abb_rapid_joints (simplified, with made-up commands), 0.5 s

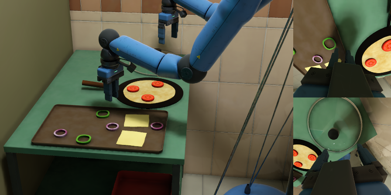R joints 0 37 71 0 -108 0, 640 -215 138, 0 0 -100, 0 -100 0, 94. L joints 8 22 83 1 -104 -7, 564 278 66, 1 -1 -100, 0 -100 1, 25. Torso joints 663. Base. Camera -372 1337 786, 52 -72 -46, -81 -59 0
T_ROB_R: MoveAbsJ [0.0,36.7,71.4,0.0,-108.1,0.0], v10, fine, tool0;
T_ROB_R: g_MoveTo 94.0;
T_ROB_L: MoveAbsJ [7.6,21.9,83.0,0.5,-104.4,-7.3], v10, fine, tool0;
T_ROB_L: g_MoveTo 24.8;
Set_torso [662.9];
Set_base [0.0,0.0,0.0];

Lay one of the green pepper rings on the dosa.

T_ROB_L: MoveAbsJ [15.2,24.9,76.0,-0.1,-101.0,-15.0], v150, fine, tool0;
